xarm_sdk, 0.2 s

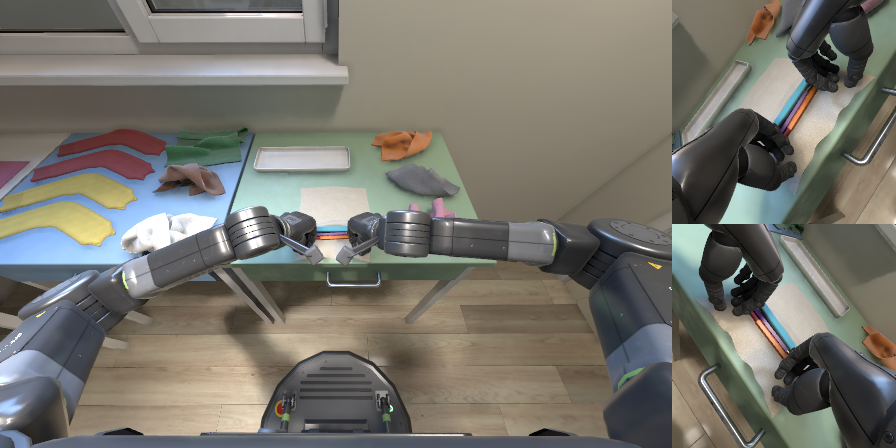R 420 -57 775, -1 -1 -100, 91 42 -2, 8, tips 15 36 124, 21 58 125, 4 59 125, -13 59 121, -28 60 109. L 422 77 775, -1 0 -100, -91 42 1, 7, tips 15 -36 124, 22 -58 125, 4 -58 125, -13 -58 121, -27 -61 109. Base. Head 0 48. Camera 128 0 1290, 58 0 -82, 0 -100 0
right.set_servo_cartesian([419.7, -56.7, 774.7, -179.1, 0.0, 115.1])
right.set_gripper_position(68)
right.move_thumb(15.1, 35.6, 124.2)
right.move_index(20.8, 57.9, 124.8)
right.move_middle(3.7, 58.5, 125.2)
right.move_ring(-12.6, 58.7, 121.4)
right.move_little(-27.8, 60.4, 109.2)
left.set_servo_cartesian([421.9, 77.1, 774.6, 179.3, 0.0, -115.1])
left.set_gripper_position(66)
left.move_thumb(15.3, -35.6, 124.3)
left.move_index(21.6, -57.9, 124.9)
left.move_middle(3.8, -58.2, 125.0)
left.move_ring(-12.7, -58.4, 121.5)
left.move_little(-27.4, -61.0, 109.3)
base.move(0.0, 0.0, 0.0)
head.move(0.1, 47.9)

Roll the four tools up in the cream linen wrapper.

right.set_servo_cartesian([415.0, -56.7, 772.7, -176.6, -0.1, 115.1])
right.set_gripper_position(79)
right.move_thumb(15.7, 33.8, 124.4)
right.move_index(20.8, 57.8, 125.7)
right.move_middle(3.6, 58.3, 125.0)
right.move_ring(-12.6, 58.8, 121.4)
right.move_little(-27.7, 60.5, 109.2)
left.set_servo_cartesian([417.8, 77.4, 772.6, 176.8, -0.1, -115.1])
left.set_gripper_position(100)
left.move_thumb(15.8, -32.5, 125.0)
left.move_index(21.6, -58.0, 124.9)
left.move_middle(4.3, -58.8, 125.0)
left.move_ring(-12.7, -58.5, 121.5)
left.move_little(-27.3, -61.1, 109.3)
base.move(0.2, -0.3, 0.0)
head.move(0.2, 48.0)
